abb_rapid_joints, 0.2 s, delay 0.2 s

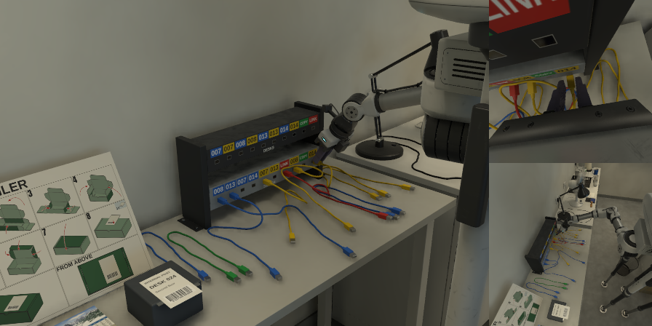R joints 78 92 -108 92 82 -39 17, 815 -293 854, 56 3 -83, 4 -100 -1, 20. Torso joints 667. Camera -182 848 1457, 71 -60 -38, -65 -76 -3
MoveAbsJ [78.0,91.9,-107.8,92.1,81.8,-38.8,17.3], vmax, fine, tool0;
g_MoveTo 19.8;
Set_torso [667.1];

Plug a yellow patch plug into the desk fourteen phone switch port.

MoveAbsJ [77.7,91.8,-108.1,92.2,80.0,-38.3,19.2], vmax, fine, tool0;
